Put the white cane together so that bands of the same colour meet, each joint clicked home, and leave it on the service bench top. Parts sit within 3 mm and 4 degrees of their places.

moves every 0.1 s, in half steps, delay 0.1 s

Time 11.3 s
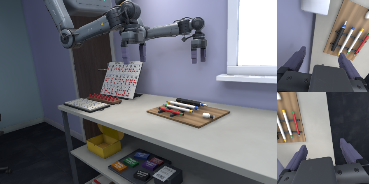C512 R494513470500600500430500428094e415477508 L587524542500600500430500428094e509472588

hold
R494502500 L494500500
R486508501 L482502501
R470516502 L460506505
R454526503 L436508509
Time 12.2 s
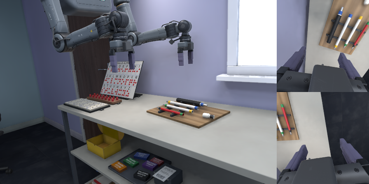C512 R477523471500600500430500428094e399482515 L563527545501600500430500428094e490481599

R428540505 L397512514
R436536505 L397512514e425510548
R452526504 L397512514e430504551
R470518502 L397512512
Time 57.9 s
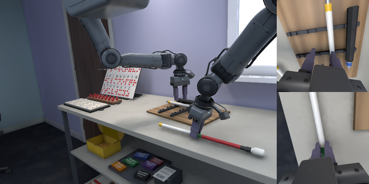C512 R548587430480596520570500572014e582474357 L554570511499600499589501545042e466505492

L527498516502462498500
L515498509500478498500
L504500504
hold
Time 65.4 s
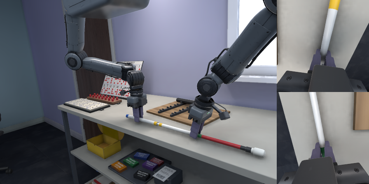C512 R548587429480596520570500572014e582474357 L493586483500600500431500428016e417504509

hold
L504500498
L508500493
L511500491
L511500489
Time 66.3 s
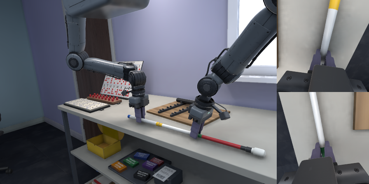C512 R548587429480596519570500572014e582474357 L495587481500600500431500428016e419505507

R483496515 L515496483496502494500
R481496519504500506500 L517494483493500492500
hold
hold
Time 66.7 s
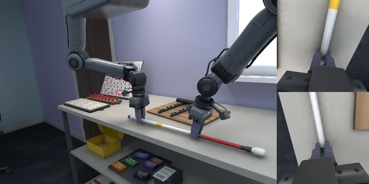C512 R548587430480596519570500572014e582474358 L495587481499600500431500428016e419505507

R481496517506500506500
hold
L517494483
hold
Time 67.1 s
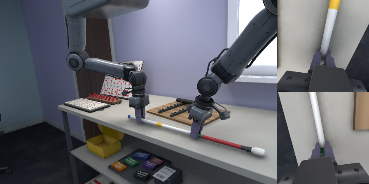C512 R548587429480596519570500572014e582474357 L495587481500600500431500428016e419505508

R485496513504500506500 L513494487496500496500
R491498509502500504500 L508494493498500496500
R496498504502500502500 L502498498498500498500
R500500500500500500500 L498498502500500500500
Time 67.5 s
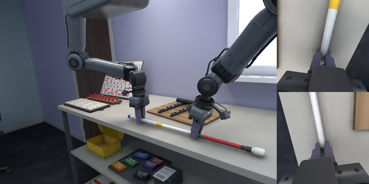C512 R548587429480596519570500572014e582474357 L495587481499600500431500428016e419505507

R502500498 L498500502
L498500502
hold
hold
R504500496500500500520
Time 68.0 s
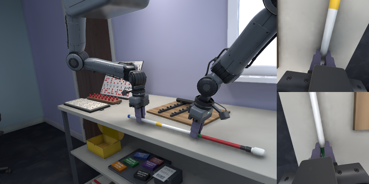C512 R548587430480596520570500572014e582474357 L495586481499600500431500428016e419505507

L500500500
R504500496
R502500498 L500500500
R492500507
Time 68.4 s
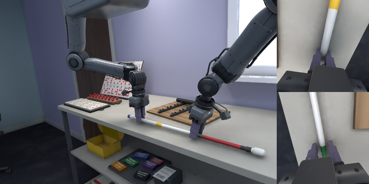C512 R548587429480596520570500572034e582474357 L495587481499600500431500428016e419505507

R483500517498500498500
R468500532
R455500545498500498500e490536533 L500500500502500500500
R442498554498500496500 L500500500
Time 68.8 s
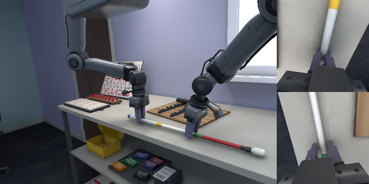C512 R542587435481596518570500572034e580479361 L495587481499600501431500428016e419505507

R439498563498500496500 L500498502502500502500
R433498565496500498500
R435498565496500496500
R435500563496500496500
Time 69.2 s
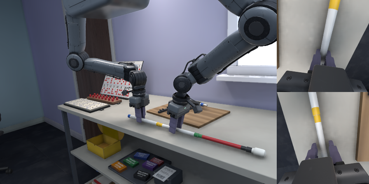C512 R528586449484597516570500572034e574491373 L495586481499600501431500428016e419505507

R435500563496500496500 L498502500502500504500
R442498558498500496500
R451498548498500498466
R466500533498500498500
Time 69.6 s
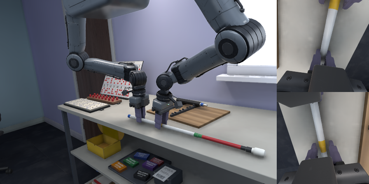C512 R515586461486598513570500572034e564500385 L495586481499600501431500428016e419505506

R480500522
hold
R498500502
hold
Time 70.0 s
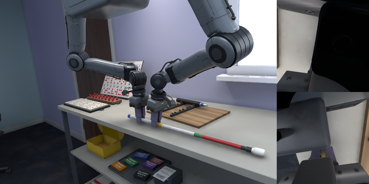C512 R512586464487598513570500572016e562502388 L495586481499600501431500428016e419505506

hold
hold
hold
L498500500502500502534
L500500500
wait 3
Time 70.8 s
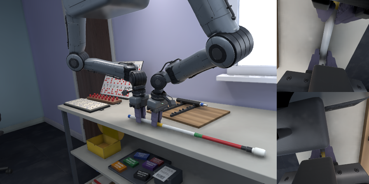C512 R512586464487598513570500572016e562502388 L495586481498600501431500428036e420506506

hold
L496492502
L494484506
L493470513
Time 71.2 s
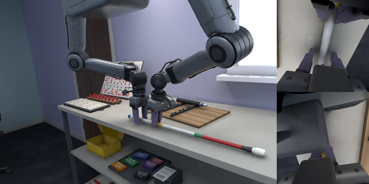C512 R512586464487598513570500572016e562502388 L495585481498600502431500428050e418506505

L499460518500502500500
L518460527
L541464537500502500500
L570474547500504500500
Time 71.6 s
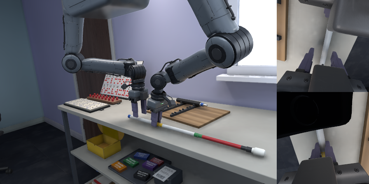C512 R512586464487598513570500572016e562502388 L497577486498600501430500429050e420508489

L592484553500506500500e583512462
L605488556500506500500e594506495
L606490556500504500500e602502520
L609490558500504498500e605496540
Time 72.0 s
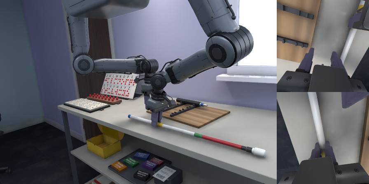C512 R512586464487598513570500572016e562502388 L516574497498600501427499431050e441510486

L609490558500506498500
L606488556500506498500
L606488556500506498500
L606490556
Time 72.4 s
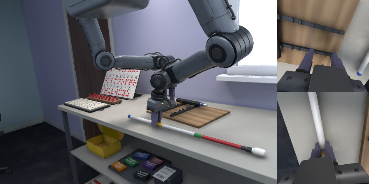C512 R512586464487598513570500572016e562502388 L540572510499600500424499435050e463505499

L606490556500504498500
L596490549500506498500
L579492542
L556496530500502498500
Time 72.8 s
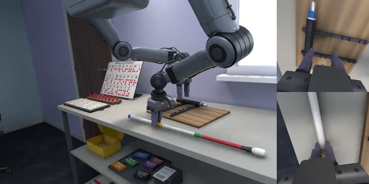C512 R512586464487598513570500572016e562502388 L562570521500600500422500438050e483492511

L533498518
L515500507
hold
hold
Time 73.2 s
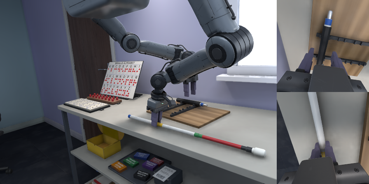C512 R512586464487598513570500572016e562502388 L569569525500600500422500438050e488487513

hold
L500506500500502500486
L500514500
L500528498
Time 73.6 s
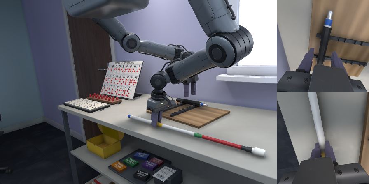C512 R512586464487598513570500572016e562502388 L568571525500600500421500439050e489487513

L500538496
L500542498
L500542498
L500532500
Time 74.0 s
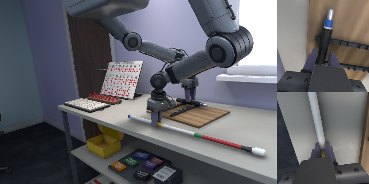C512 R512586464487598513570500572016e562502388 L568580524500600500421500439036e492485512

L500518500
L500508500
hold
hold
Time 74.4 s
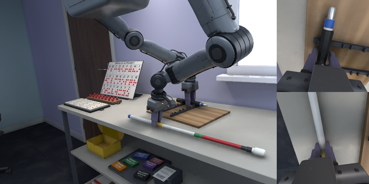C512 R512586464487598513570500572016e562502388 L568582524500600500421500439036e493484511

L500500500500500500464
hold
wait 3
L500500500
hold
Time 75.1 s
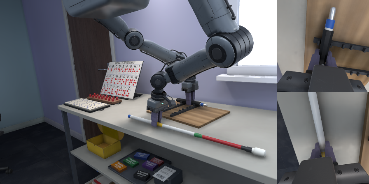C512 R512586464487598513570500572016e562502388 L568582524500600500421500439021e493484511

hold
L500492500
L500482500
L498468500
L492456499
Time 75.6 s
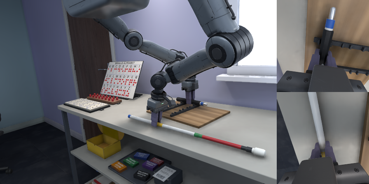C512 R512586464487598513570500572016e562502388 L568579524500600500421500439021e491486512

L472456498
L448466498500498502500
L420482498
L400496497500496500500
